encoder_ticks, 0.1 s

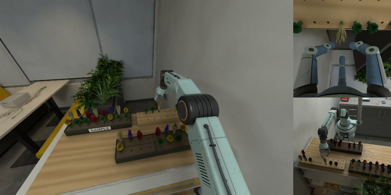R joints 5 42 47 3 61 -65, 723 -53 202, 36 0 -93, 47 87 18, 44, tips 0 -30 147, 26 15 146, -26 15 146. Torso joints 270. Base. Camera 61 192 660, 82 -16 -54, -19 -98 0
2102,2528,2585,2078,2744,1304,44,0,-30,147,26,15,146,-26,15,146,270,0,0,2048

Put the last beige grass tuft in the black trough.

2104,2528,2593,2077,2731,1303,44,0,-31,147,25,15,145,-26,15,146,270,0,0,2048
